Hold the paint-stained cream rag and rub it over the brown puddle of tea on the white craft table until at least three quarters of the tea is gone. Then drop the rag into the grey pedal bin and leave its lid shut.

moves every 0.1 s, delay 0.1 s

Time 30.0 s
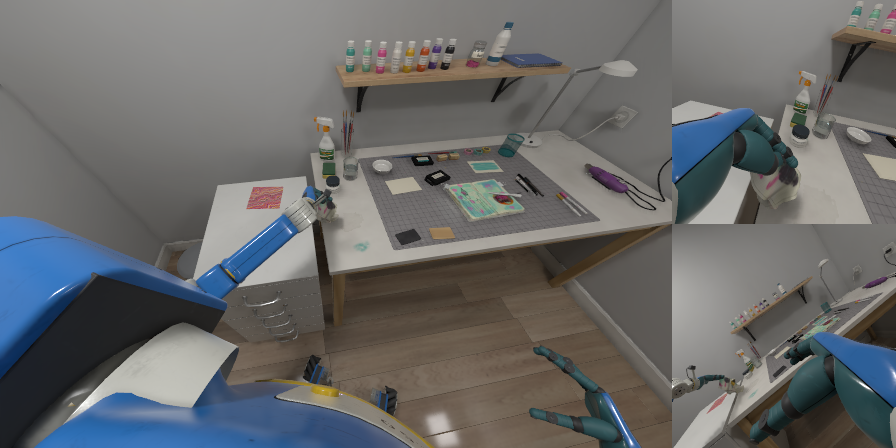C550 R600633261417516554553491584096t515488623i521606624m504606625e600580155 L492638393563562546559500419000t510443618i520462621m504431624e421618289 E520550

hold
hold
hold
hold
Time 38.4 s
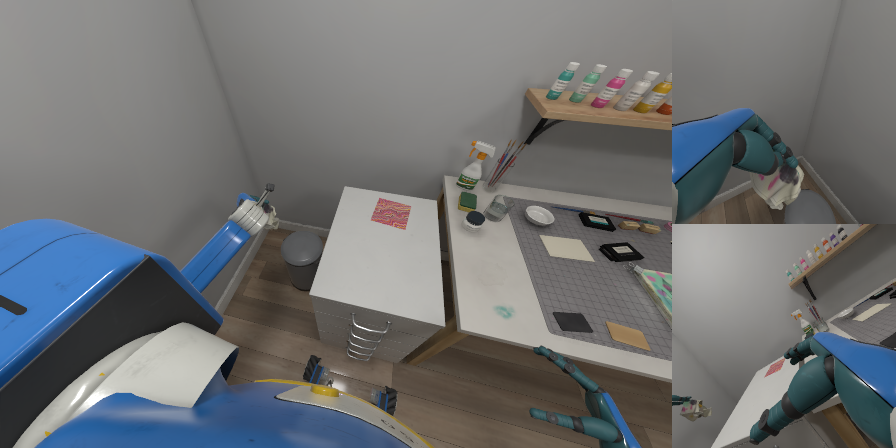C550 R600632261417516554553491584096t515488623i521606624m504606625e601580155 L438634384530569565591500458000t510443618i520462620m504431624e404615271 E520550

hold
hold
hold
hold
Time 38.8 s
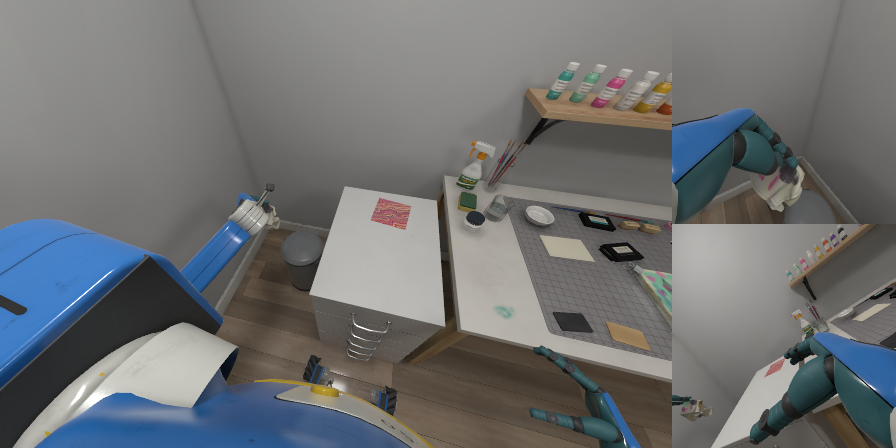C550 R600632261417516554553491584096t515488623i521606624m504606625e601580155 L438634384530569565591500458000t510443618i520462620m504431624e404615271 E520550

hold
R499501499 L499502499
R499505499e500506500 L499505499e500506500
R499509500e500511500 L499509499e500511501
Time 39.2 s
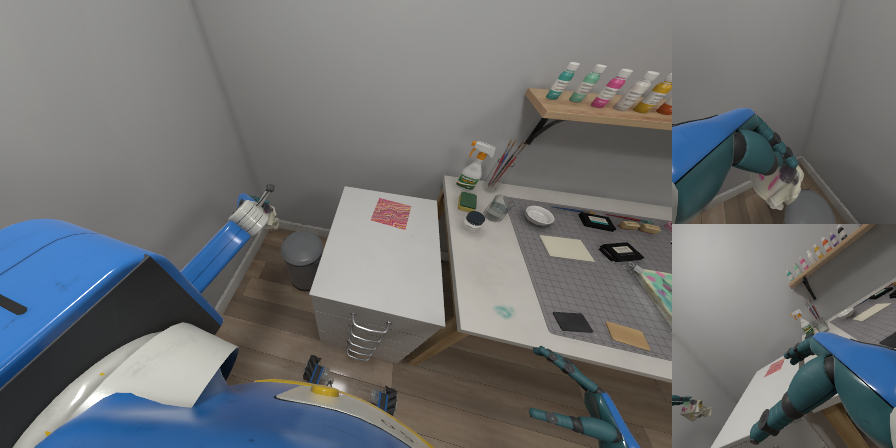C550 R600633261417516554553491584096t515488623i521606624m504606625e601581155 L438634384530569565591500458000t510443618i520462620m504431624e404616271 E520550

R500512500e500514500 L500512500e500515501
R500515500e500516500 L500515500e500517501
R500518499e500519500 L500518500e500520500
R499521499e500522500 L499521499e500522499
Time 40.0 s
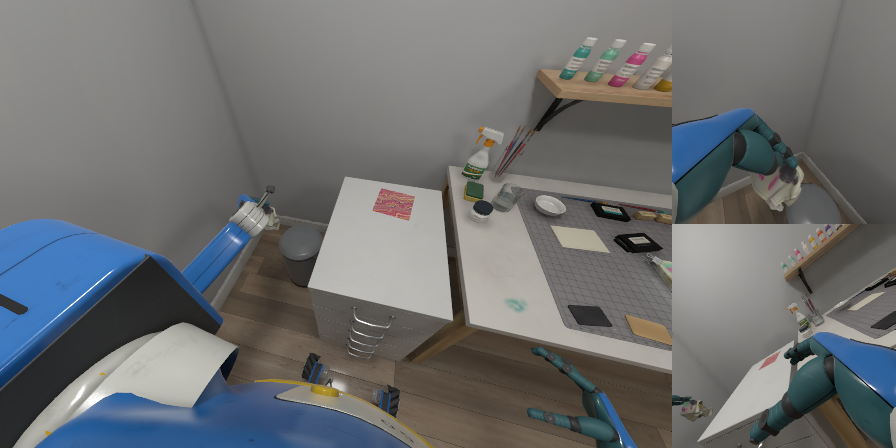C550 R600634261417516554553491584096t515488623i521606624m504606625e601581155 L438636384530569565591500458000t510443618i520462620m504431624e405616271 E520550

R500519499e500520499 L500519499e500521500
R499520499e500522500 L499520499e500521500
R499520500e500521500 L499520499e500521500
R499520500e500521500 L499520500e500521500
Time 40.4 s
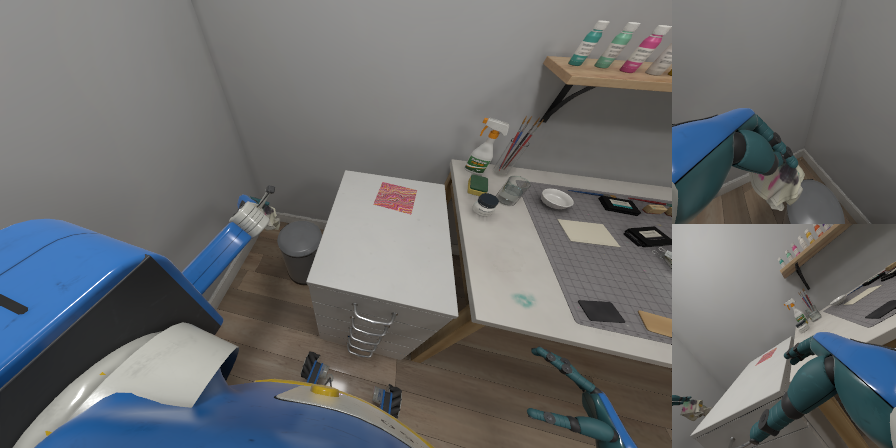C550 R600634261417516554553491584096t515488623i521606624m504606625e600581155 L438636384530569565591500458000t510443618i520462620m504431624e404616271 E520550

R500520500e500521500 L500520500e500521500
R500520499e500521500 L500520499e500521500
R500518499e500520500 L500518499e500520500
R499518499e500519500 L499518499e500520500
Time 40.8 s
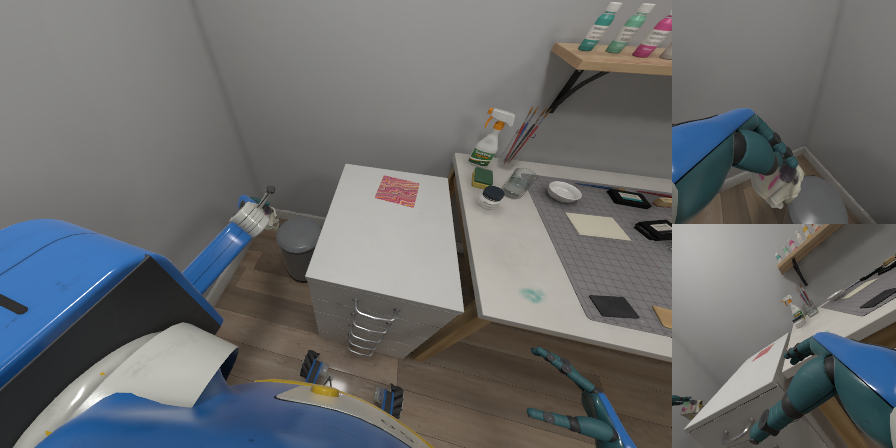C550 R600634261417516554553491584096t515488623i521606624m504606625e600581155 L438636384530569565591500458000t510443618i520462620m504431624e404616271 E520550

R499519499e500520500 L499518500e500520500
R500519500e500520500 L500519500e500520500
R500518500e500520500 L500518500e500520500
R499519500e500520500 L499519499e500521500
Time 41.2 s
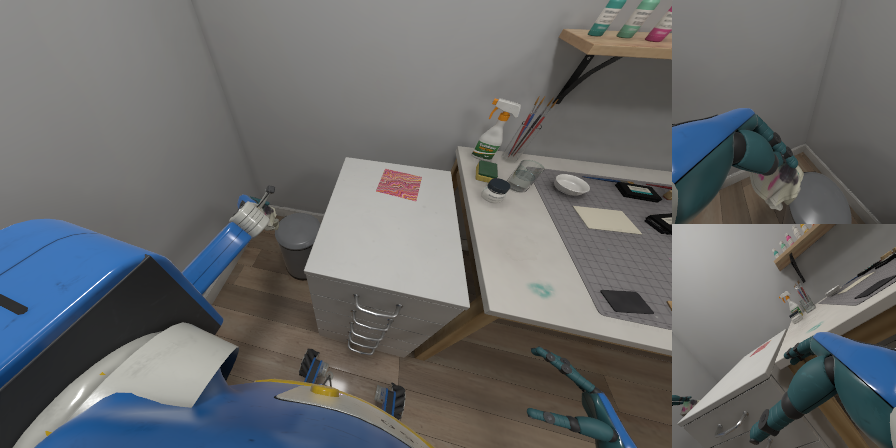C550 R600634261417516554553491584096t515488623i521606624m504606625e600580155 L438636384530569565591500458000t510443618i520462620m504431624e405615271 E520550

R499518499e500520499 L499518499e499520500
R500520499e500521500 L499521499e500521500
R500520499e500521500 L500520500e500521500
R500520500e500521500 L500520500e500521500
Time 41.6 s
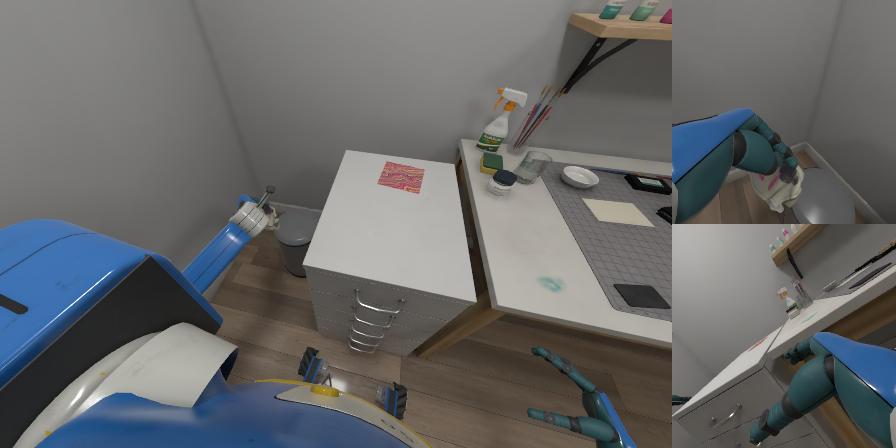C550 R600634261417516554553491584096t515488623i521606624m504606625e601581155 L438636384530569565591500458000t510443618i520462620m504431624e405616271 E520550

R499519500e500520500 L500518500e500520500
R499518500e500520500 L499518499e500520500
R499520499e500521500 L499520499e500521500
R500519499e500521500 L500520499e500521500
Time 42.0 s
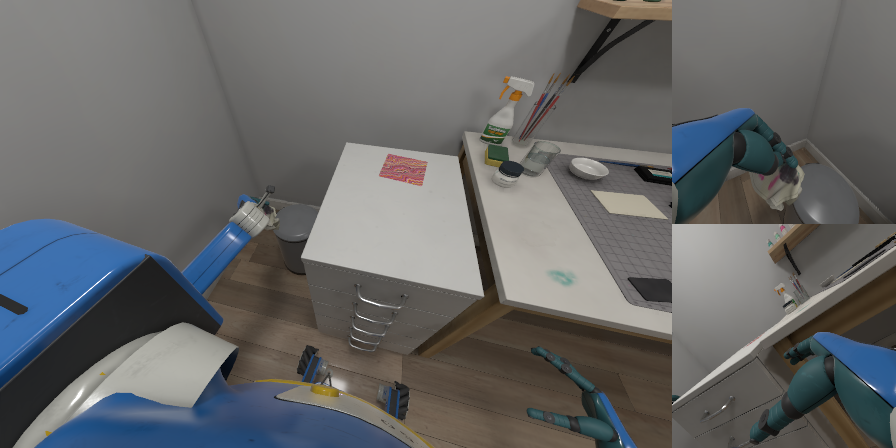C550 R599634261417516554553491584096t515488623i521606624m504606625e600581155 L438635384530569565591500458000t510443618i520462620m504431624e405616271 E520550

R500520499e500521500 L500520500e500521500
R500520500e500521500 L500520500e500521500
R500520500e500521500 L499520499e500521500
R499519500e500521500 L500519499e500521500
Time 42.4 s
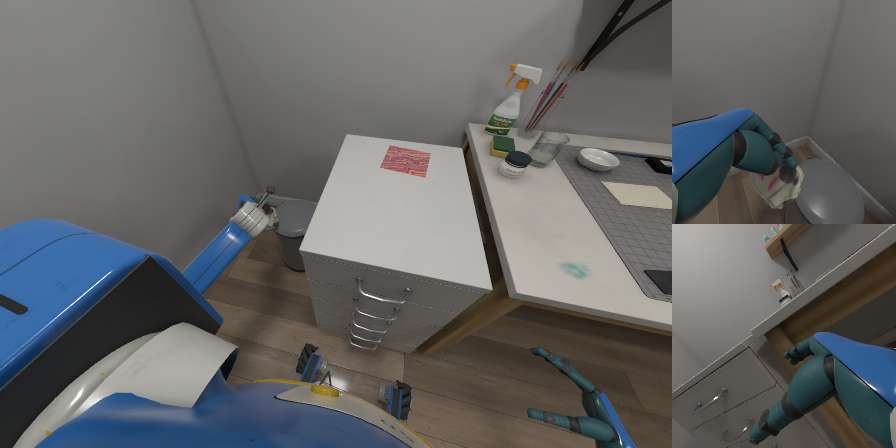C550 R600634261417516554553491584096t515488623i521606624m504606625e600582155 L438636384530569565591500458000t510443618i520462620m504431624e405616271 E520550

R499519499e500520500 L500518500e500521500
R500519499e500520500 L500519500e500520500
R500519500e500520500 L499520500e500520500
R500519500e500520500 L499519499e499520500
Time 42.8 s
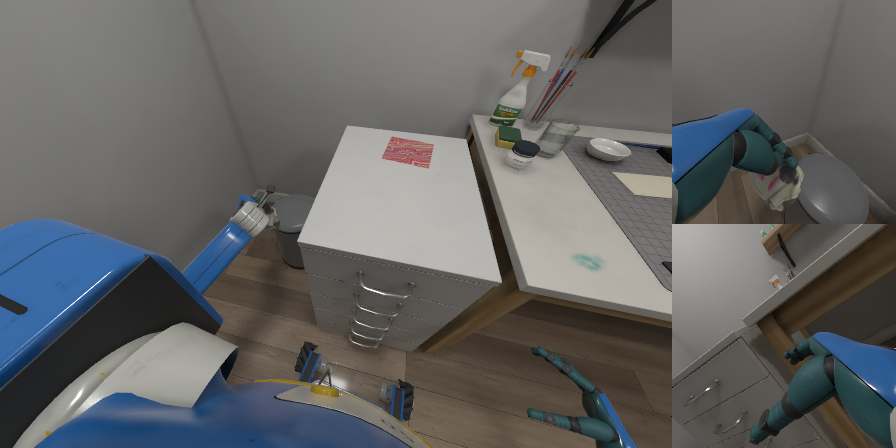C550 R600634261417516554553491584096t515488623i521606624m504606625e600581155 L438636384530569565591500458000t510443618i520462620m504431624e405616271 E520550

R499520500e500521500 L499520499e500521500
R499519499e500521500 L500519500e500521500
R500519499e500520500 L500519500e500521500
R500517500e500519499 L500517500e499520501
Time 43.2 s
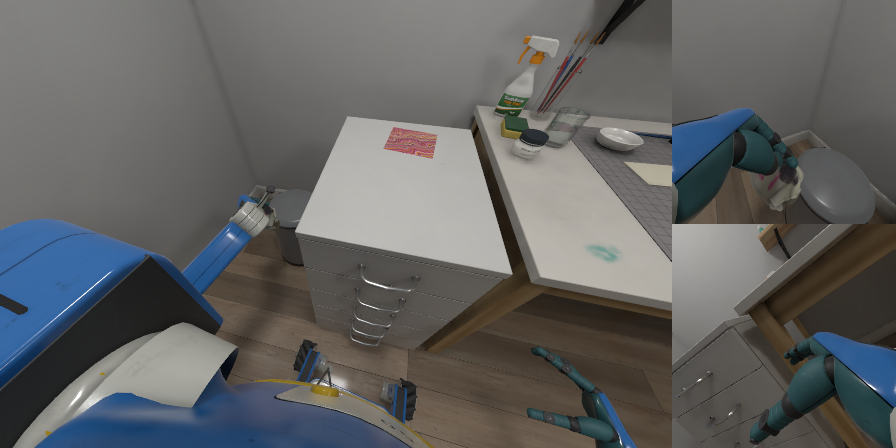C550 R600634261417516554553491584096t515488623i521606624m504606625e600581155 L438635384530569565591500458000t510443618i520462620m504431624e405616271 E520550

R500514500e501517498 L499514499e498519501
R499511500e500514498 L499511499e499516501
R499507499e500509499 L499507500e500510501
R500503499 L500503500e500504500
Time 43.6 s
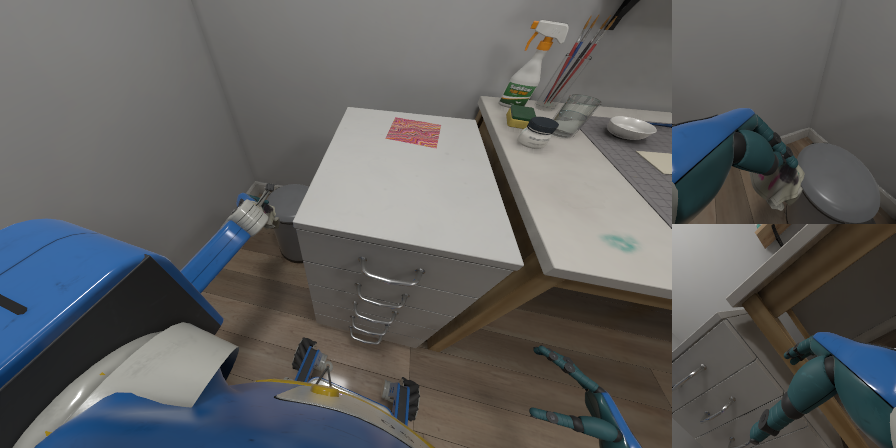C550 R599632261417516554553491584096t515488623i521606624m504606625e601580155 L438633384530569565591500458000t510443618i520462620m504431624e404615271 E520550

hold
R500500500
hold
hold
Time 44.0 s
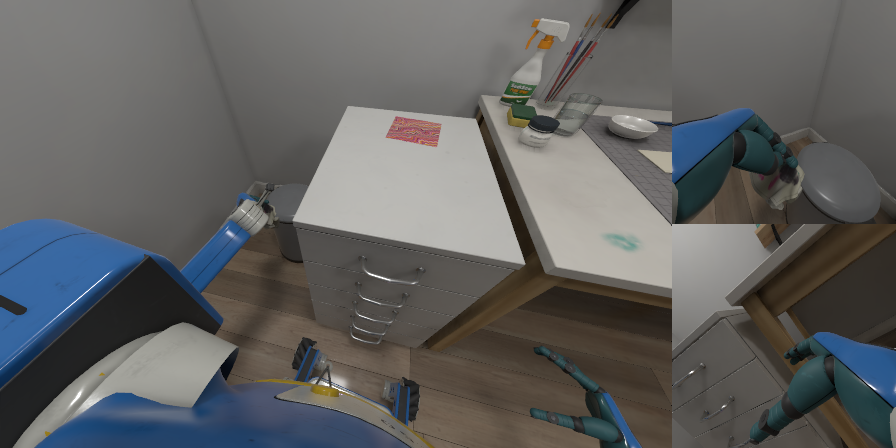C550 R600632261417516554553491584096t515488623i521606624m504606625e601580155 L438634384530569565591500458000t510443618i520462620m504431624e404615271 E520550

hold
hold
hold
hold
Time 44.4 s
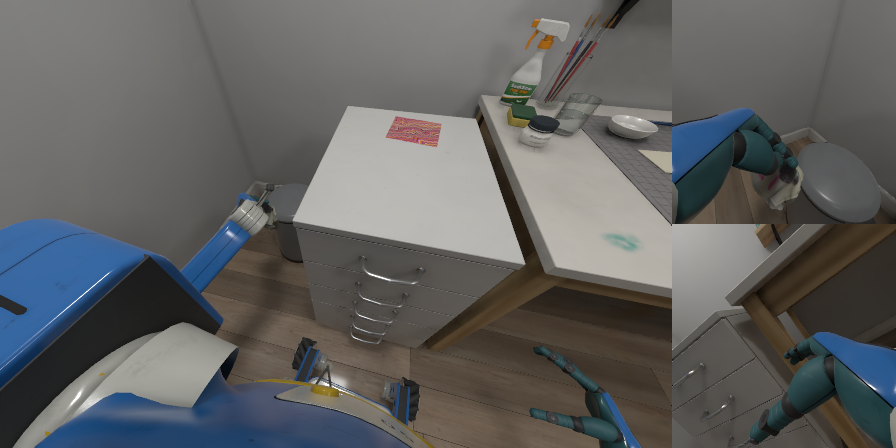C550 R600632261417516554553491584096t515488623i521606624m504606625e601580155 L438634384530569565591500458000t510443618i520462620m504431624e404615271 E520550

hold
hold
hold
hold
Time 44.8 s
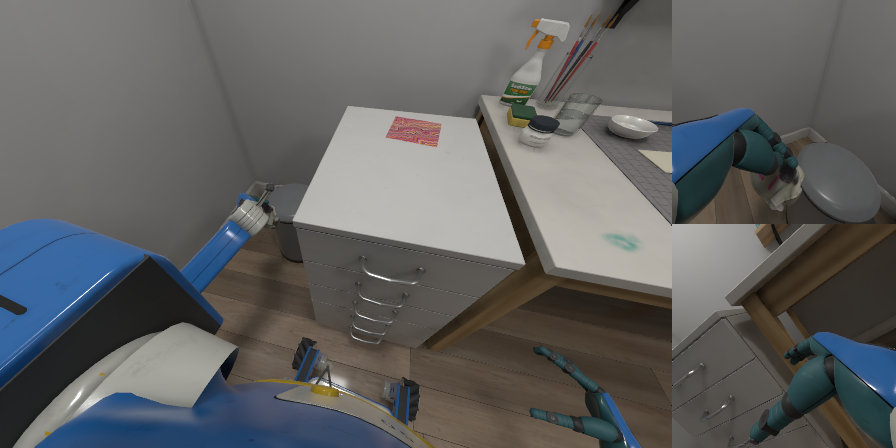C550 R600632261417516554553491584096t515488623i521606624m504606625e601580155 L438634384530569565591500458000t510443618i520462620m504431624e404615271 E520550

hold
L499501500
L498511504501499500500
L497523508501498499500
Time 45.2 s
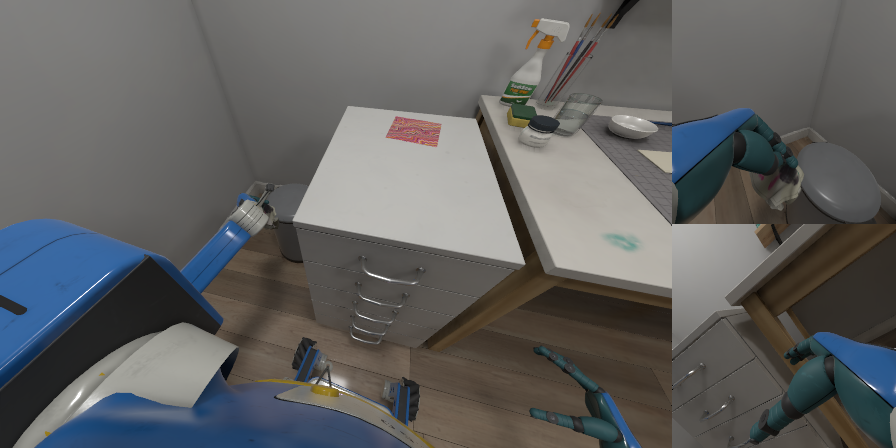C550 R600632261417516554553491584096t515488623i521606624m504606625e601580155 L437636385530569566591500459000t510443618i520462620m504431624e405616271 E520550

L496533511502498499500
L494541513502497499500e513508502
L494545514502496499500e515508505
L493545516502496499500e518508508
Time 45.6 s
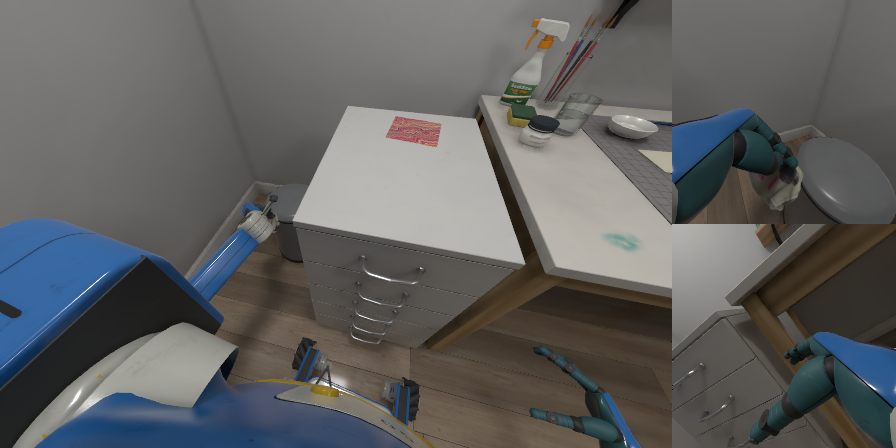C550 R600632261417516554553491584096t515488623i521606624m504606625e601580155 L435652391528567569593500463000t510443618i520462620m504431624e411619272 E520550

L494544515502497499500e521508509
L494541514503497499500e521506511
L495533510502497500500
L497524507501498500500
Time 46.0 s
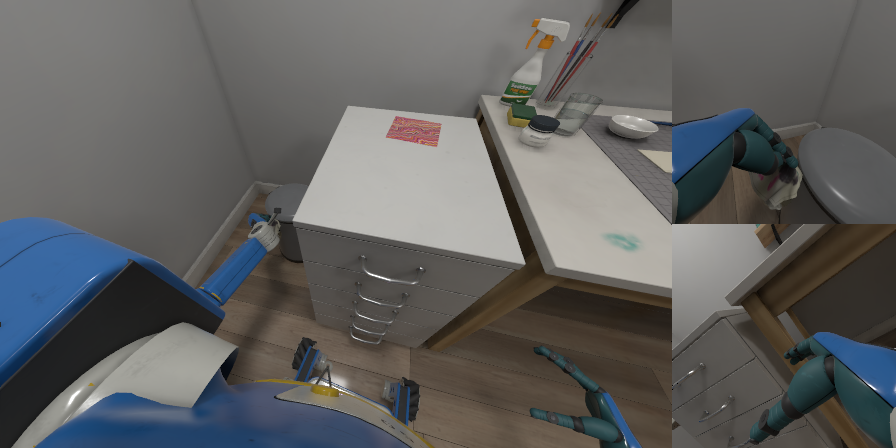C550 R600632261417517554553491584096t515488623i521606624m504606625e601580155 L433670396525565572594500467000t510443618i520462620m504431624e419622277 E520550

L498512504
hold
hold
hold
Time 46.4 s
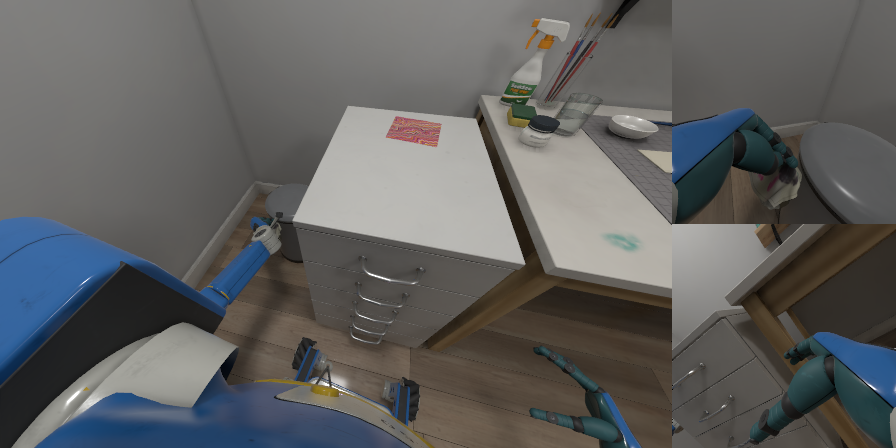C550 R600632261417516554553491584096t515488623i521606624m504606625e601580155 L432673398525564572595500467000t510443618i520462620m504431624e421622278 E520550

hold
hold
L499498500
hold
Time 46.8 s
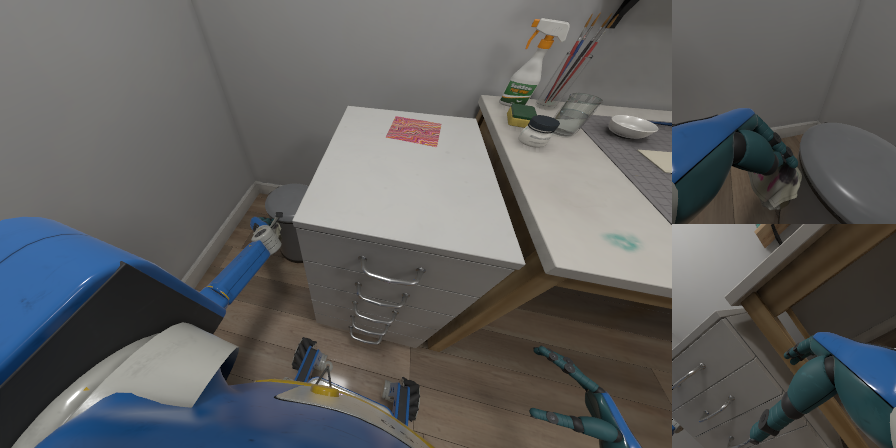C550 R600632261417516554553491584096t515488623i521606624m504606625e601580155 L432673398525564572595500467000t510443618i520462620m504431624e421622278 E520550

hold
hold
hold
hold
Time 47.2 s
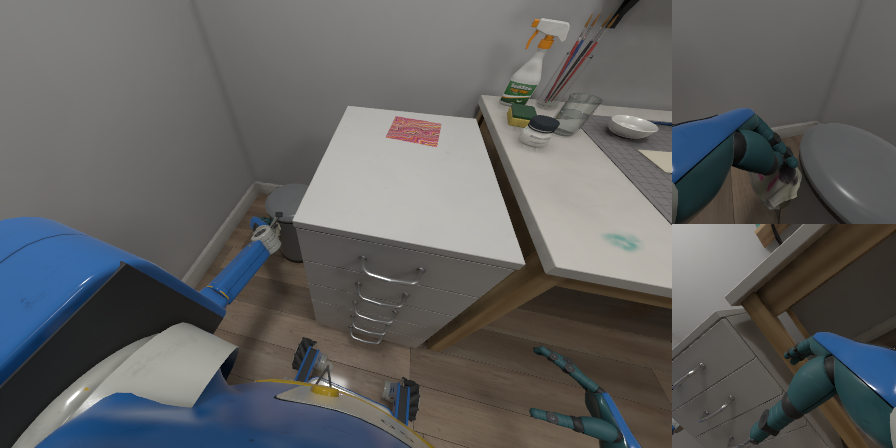C550 R600632261417516554553491584096t515488623i521606624m504606625e601580155 L432673398525564572595500468000t510443618i520462620m504431624e421622278 E520550

hold
hold
hold
hold
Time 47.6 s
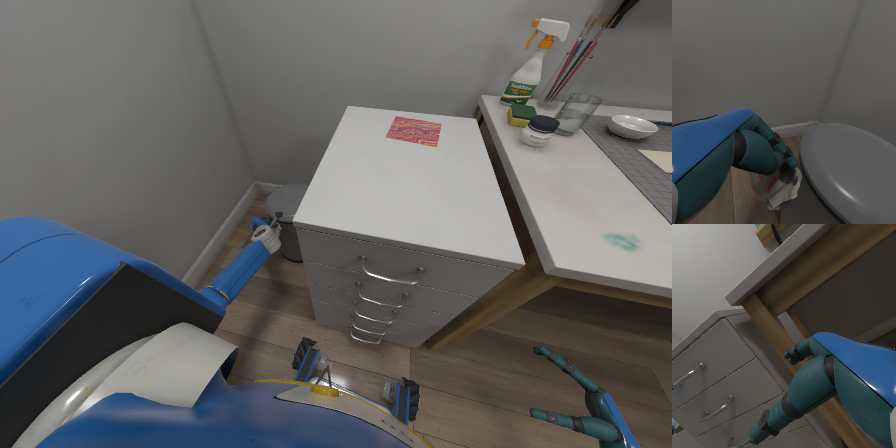C550 R600632261417516554553491584096t515488623i521606624m504606625e601580155 L432673398525564572595500468000t510443618i520462620m504431624e421622278 E520550

L499500501
L498509504
L496520508
L496526510
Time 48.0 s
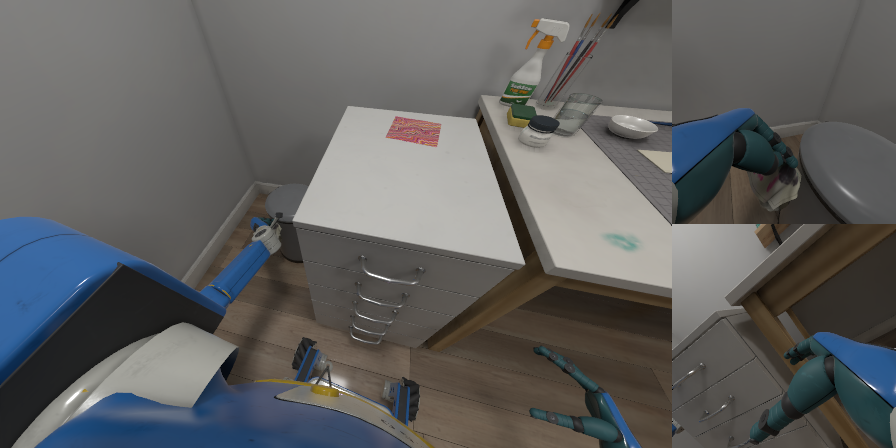C550 R600632261417516554553491584096t515488623i521606624m504606625e601580155 L431678400525564572595500468000t510443618i520462620m504431624e423622280 E520550

L496525510
L498518509
L500512510
L503505510
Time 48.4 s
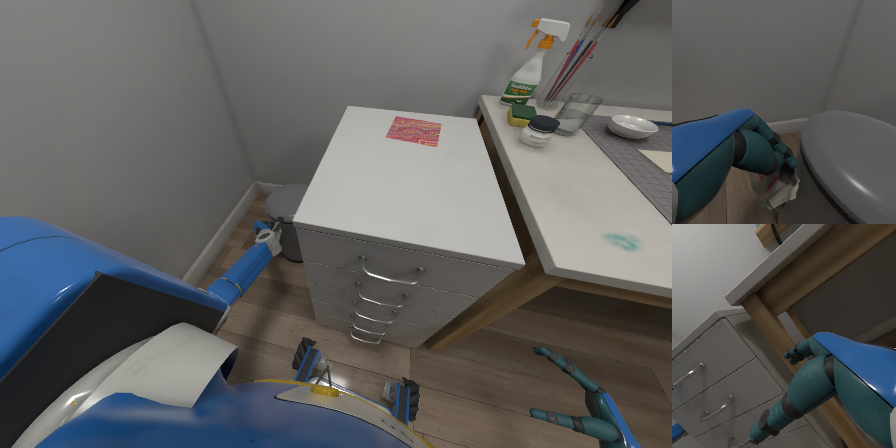C550 R600632261417516554553491584096t515488623i521606624m504606625e601580155 L430686404525564572595500467000t510443618i520462620m504431624e429621288 E520550

L504500510
L503495508
L502492506
L502488504
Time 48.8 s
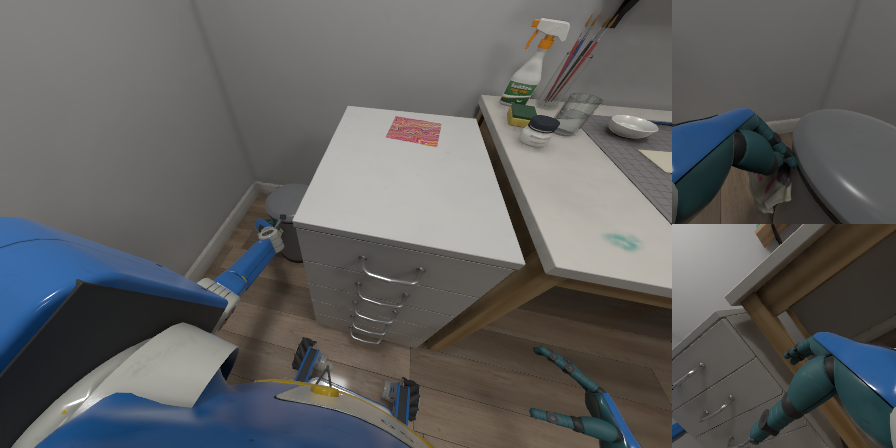C550 R600632261417516554553491584096t515488623i521606624m504606625e601580155 L431686407525565572595500468000t510443618i520463620m504431624e431620291 E520550

L502483504
L501479504e490498498
L500476505e488498499
L498473506e488497499
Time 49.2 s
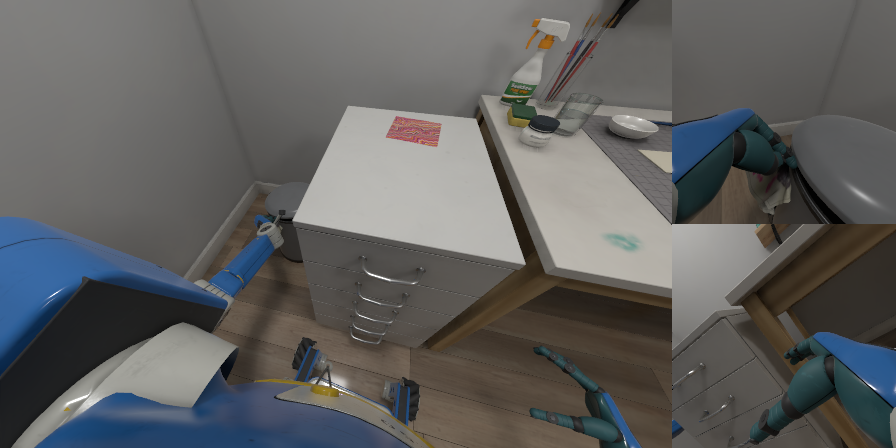C550 R600632261417516554553491584096t515488623i521606624m504606625e601580155 L431680408524565572595500468000t510443618i520463620m504431624e427620289 E520550

L496470507
L493466509
L490465511
L487464513
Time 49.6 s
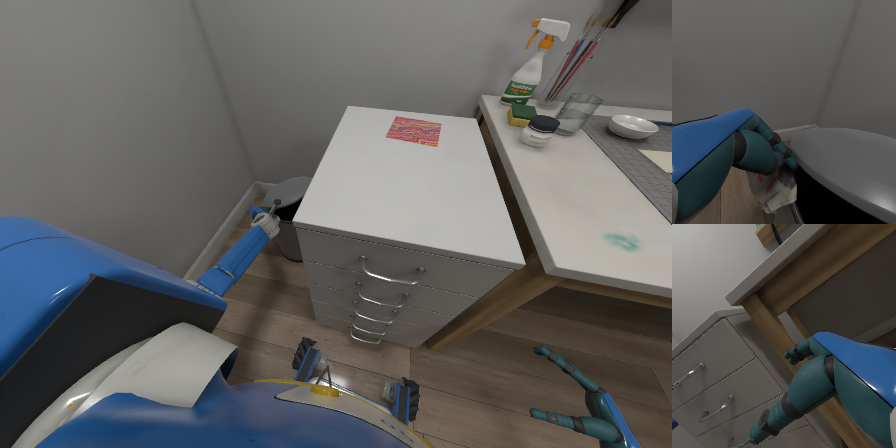C550 R600632261417516554553491584096t515488623i521606624m504606625e601580155 L428668411524565572595500468000t510443618i520463620m504431624e422618289 E520550

L484466515
L482469517
L480472518e487485514
L479475519e488484515
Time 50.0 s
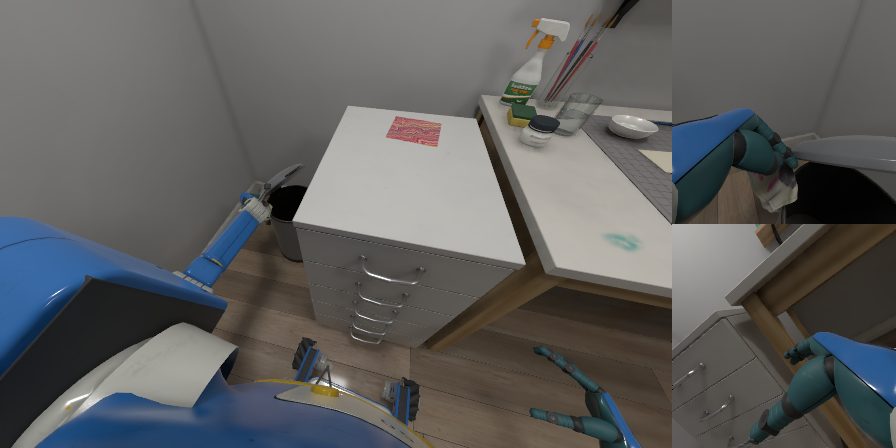C550 R600632261417516554553491584096t515488623i521606624m504606625e601580155 L420656417525565572595500468000t510443618i520463620m504431624e417613293 E520550

L478478519e492485516
L478483518e495486515
L479486517e497486515
L480489515e498487514
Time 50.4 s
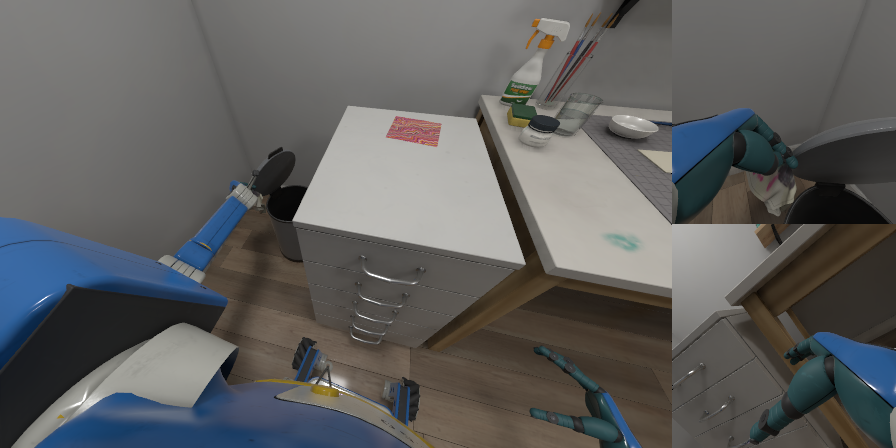C550 R600632261417516554553491584096t515488623i521606624m504606625e601580155 L411650425525564572595500467000t510443618i520463620m504431624e414607300 E520550

L482492512e499489512
L489495507
L496497502t508488494i499509495m500505499
Lt507495498i499505498m500502499
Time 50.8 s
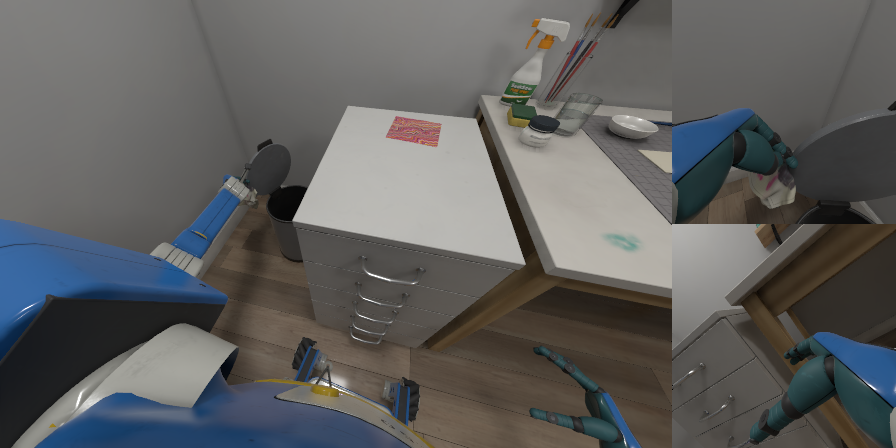C550 R600632261417517554553491584096t515488623i521606624m504606625e601580155 L406648428525564572595500467000t510443618i520462621m504431624e414604303 E520550

Lt507501502i500501500m501500500
Lt507501501
hold
hold
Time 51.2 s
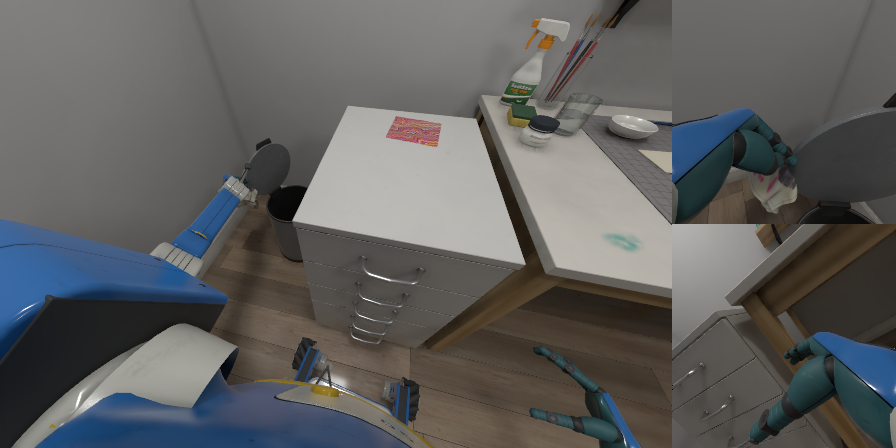C550 R600632261417516554553491584096t515488623i521606624m504606625e601580155 L406648428525564572595500467000t510445619i521460622m505431624e414604303 E520550

L501499499
hold
hold
hold
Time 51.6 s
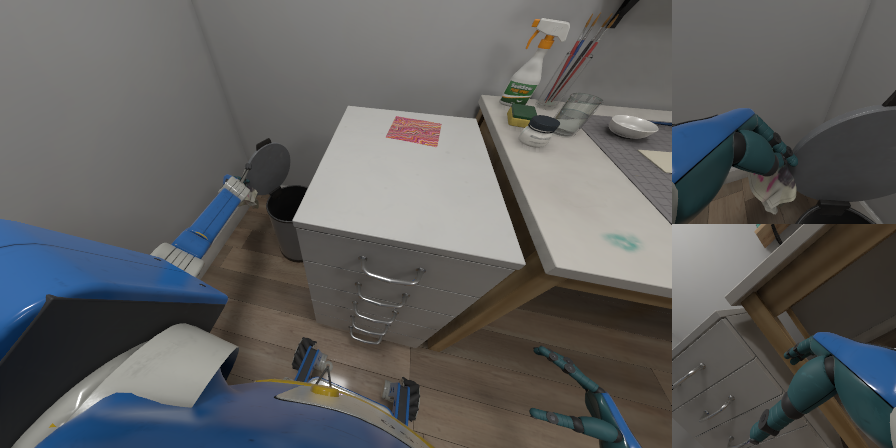C550 R600632261417516554553491584096t515488623i521606624m504606625e601580155 L406648428525564572595500468000t510445619i521460622m505431624e414604303 E520550

hold
hold
hold
hold
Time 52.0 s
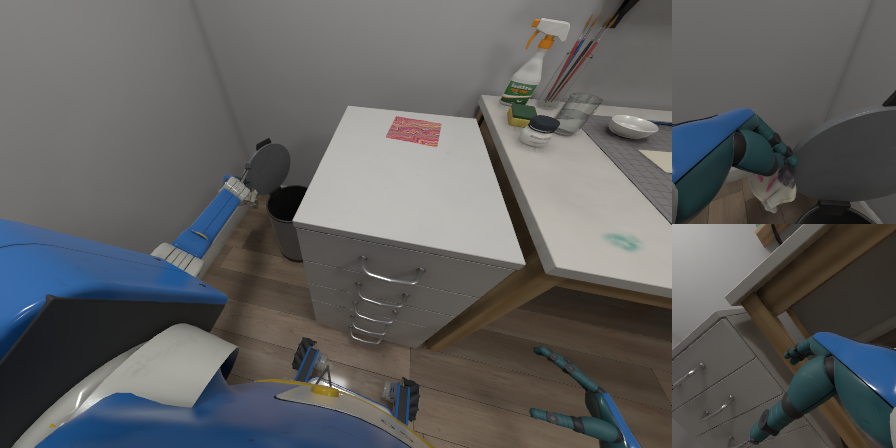C550 R600632261417516554553491584096t515488623i521606624m504606625e601580155 L406648428525564572595500468000t510445619i521460622m505431624e414604303 E520550

hold
hold
hold
hold
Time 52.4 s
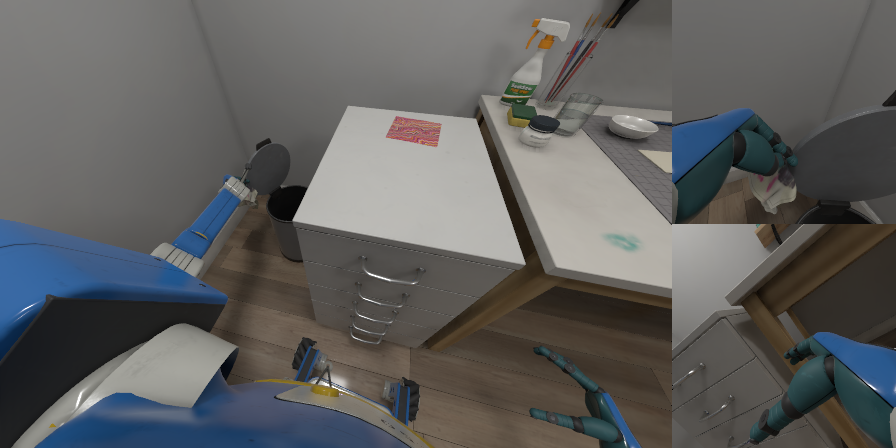C550 R600632261417516554553491584096t515488623i521606624m504606625e601580155 L406648428525564572595500468000t510445619i521460622m505431624e414604303 E520550

hold
hold
hold
hold
